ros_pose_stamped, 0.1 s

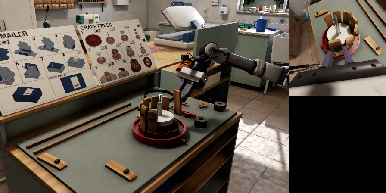R 697 63 1025, 12 67 -73, 99 -17 1, 31. Base. Camera 182 882 1412, 60 -71 -37, -76 -65 2
pose: {position: {x: 0.6967, y: 0.0625, z: 1.0246}, orientation: {x: -0.710, y: -0.601, z: -0.283, w: 0.235}}
gripper: {position: 0.0306}
base: {forward: 0.0000, left: 0.0000, turn_left: 0.000}

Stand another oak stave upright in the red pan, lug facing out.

pose: {position: {x: 0.7001, y: 0.0743, z: 1.0248}, orientation: {x: -0.730, y: -0.543, z: -0.332, w: 0.248}}
gripper: {position: 0.0000}
base: {forward: 0.0001, left: 0.0001, turn_left: 0.000}
